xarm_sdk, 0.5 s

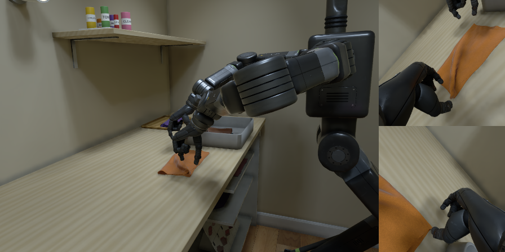R 567 17 867, -1 3 -100, 94 34 0, 28, tips 15 17 124, 15 77 125, 6 43 74, -10 40 66, -22 39 60. L 424 248 863, 1 -1 -100, -96 28 -1, 27, tips 15 -17 125, 15 -76 125, 6 -43 74, -10 -40 66, -21 -39 59. Base. Camera 77 1053 1191, 38 -89 -24, -92 -39 -2
right.set_servo_cartesian([567.0, 17.4, 867.4, -179.8, -1.9, 109.7])
right.set_gripper_position(248)
right.move_thumb(15.1, 16.9, 124.3)
right.move_index(15.2, 76.8, 124.9)
right.move_middle(5.7, 43.2, 74.4)
right.move_ring(-10.0, 40.1, 66.0)
right.move_little(-21.5, 38.7, 59.5)
left.set_servo_cartesian([424.3, 248.2, 863.4, -179.5, -0.4, -106.1])
left.set_gripper_position(242)
left.move_thumb(15.2, -17.4, 124.7)
left.move_index(14.8, -76.2, 125.3)
left.move_middle(6.4, -43.2, 74.3)
left.move_ring(-9.7, -40.1, 65.9)
left.move_little(-21.0, -39.3, 59.3)
base.move(0.0, 0.0, 0.0)

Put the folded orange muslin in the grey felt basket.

right.set_servo_cartesian([566.4, 21.6, 870.7, -180.4, -2.0, 118.1])
right.set_gripper_position(244)
right.move_thumb(15.4, 17.3, 124.1)
right.move_index(15.2, 76.6, 124.9)
right.move_middle(5.7, 43.3, 74.5)
right.move_ring(-10.0, 39.8, 66.3)
right.move_little(-21.3, 38.6, 59.7)
left.set_servo_cartesian([428.0, 241.5, 867.3, -179.0, 0.7, -113.8])
left.move_thumb(15.4, -17.5, 124.7)
left.move_index(14.8, -76.0, 125.3)
left.move_middle(5.7, -43.7, 74.1)
left.move_ring(-9.7, -40.0, 65.9)
left.move_little(-20.7, -39.3, 59.4)
